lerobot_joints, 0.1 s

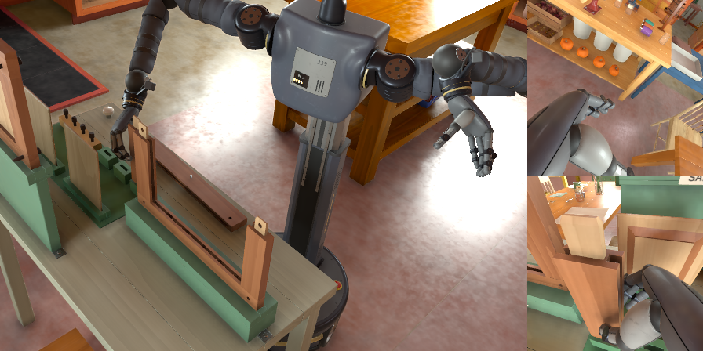R joints 59 95 -95 112 98 -5 31, 443 -381 152, 17 59 -79, 96 -27 0, 34, tips 15 23 124, 21 71 126, 4 72 125, -12 72 122, -28 74 109. L joints 54 111 -18 138 75 -97 161, 374 471 515, 84 5 -54, 25 -92 31, 96, tips 15 12 123, 21 -106 124, 4 -106 125, -13 -107 122, -28 -104 102. Torso joints 838. Base. Camera 1399 510 1194, -69 -33 -65, -51 86 10
{"right_j1.pos": 58.7, "right_j2.pos": 94.7, "right_j3.pos": -94.9, "right_j4.pos": 112.3, "right_j5.pos": 97.5, "right_j6.pos": -5.1, "right_j7.pos": 30.7, "right_grip.pos": 35, "right_thumb_x.pos": 15.2, "right_thumb_y.pos": 22.5, "right_thumb_z.pos": 124.3, "right_index_x.pos": 21.0, "right_index_y.pos": 71.4, "right_index_z.pos": 125.7, "right_middle_x.pos": 3.9, "right_middle_y.pos": 71.7, "right_middle_z.pos": 125.0, "right_ring_x.pos": -12.5, "right_ring_y.pos": 72.3, "right_ring_z.pos": 121.9, "right_little_x.pos": -27.8, "right_little_y.pos": 73.9, "right_little_z.pos": 109.4, "left_j1.pos": 54.4, "left_j2.pos": 111.1, "left_j3.pos": -18.4, "left_j4.pos": 137.5, "left_j5.pos": 74.9, "left_j6.pos": -97.3, "left_j7.pos": 161.3, "left_grip.pos": 100, "left_thumb_x.pos": 15.0, "left_thumb_y.pos": 12.0, "left_thumb_z.pos": 123.1, "left_index_x.pos": 21.1, "left_index_y.pos": -105.6, "left_index_z.pos": 124.2, "left_middle_x.pos": 4.0, "left_middle_y.pos": -106.2, "left_middle_z.pos": 125.3, "left_ring_x.pos": -12.6, "left_ring_y.pos": -106.9, "left_ring_z.pos": 121.5, "left_little_x.pos": -28.2, "left_little_y.pos": -104.4, "left_little_z.pos": 102.2, "t1.pos": 838.1, "forward.pos": 0.0, "left.pos": 0.0, "turn_left.pos": 0.0}

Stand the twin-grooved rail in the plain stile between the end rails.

{"right_j1.pos": 58.7, "right_j2.pos": 94.7, "right_j3.pos": -94.9, "right_j4.pos": 112.3, "right_j5.pos": 97.4, "right_j6.pos": -5.1, "right_j7.pos": 30.8, "right_grip.pos": 26, "right_thumb_x.pos": 15.2, "right_thumb_y.pos": 27.5, "right_thumb_z.pos": 124.3, "right_index_x.pos": 21.0, "right_index_y.pos": 65.4, "right_index_z.pos": 125.7, "right_middle_x.pos": 3.9, "right_middle_y.pos": 67.6, "right_middle_z.pos": 125.0, "right_ring_x.pos": -12.5, "right_ring_y.pos": 66.3, "right_ring_z.pos": 121.9, "right_little_x.pos": -27.8, "right_little_y.pos": 68.9, "right_little_z.pos": 109.4, "left_j1.pos": 54.4, "left_j2.pos": 111.1, "left_j3.pos": -18.4, "left_j4.pos": 137.5, "left_j5.pos": 74.9, "left_j6.pos": -97.4, "left_j7.pos": 161.3, "left_grip.pos": 100, "left_thumb_x.pos": 15.0, "left_thumb_y.pos": 11.9, "left_thumb_z.pos": 123.1, "left_index_x.pos": 21.1, "left_index_y.pos": -105.6, "left_index_z.pos": 124.2, "left_middle_x.pos": 4.0, "left_middle_y.pos": -106.2, "left_middle_z.pos": 125.3, "left_ring_x.pos": -12.6, "left_ring_y.pos": -106.9, "left_ring_z.pos": 121.5, "left_little_x.pos": -28.2, "left_little_y.pos": -104.4, "left_little_z.pos": 102.2, "t1.pos": 838.1, "forward.pos": 0.0, "left.pos": 0.0, "turn_left.pos": 0.0}
